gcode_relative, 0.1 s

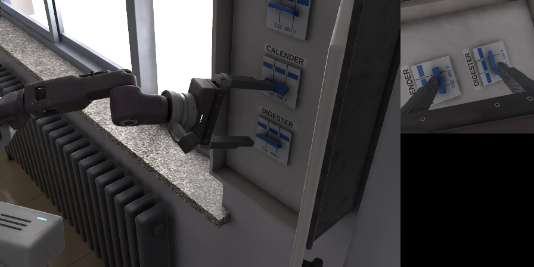R 638 -361 1389, 92 -28 -27, -26 9 -96, 110. Camera 88 -832 1824, 55 63 -56, 76 -65 0

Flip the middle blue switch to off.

G91 G1 X-9.4 Y-0.4 Z-4.2 A0.5 B2.2 C-0.2 S110.0
